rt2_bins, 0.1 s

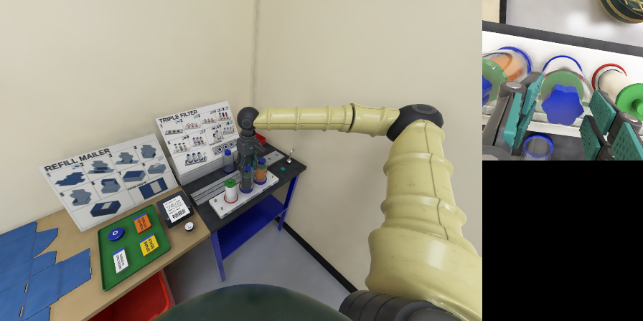R 658 -207 982, 0 1 -100, -24 97 1, 52. Base. Head -16 39. Camera 132 -25 1465, 75 -22 -63, -28 -96 0

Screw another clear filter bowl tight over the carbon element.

0 128 128 129 128 128 129 196 128 128 128 128 128
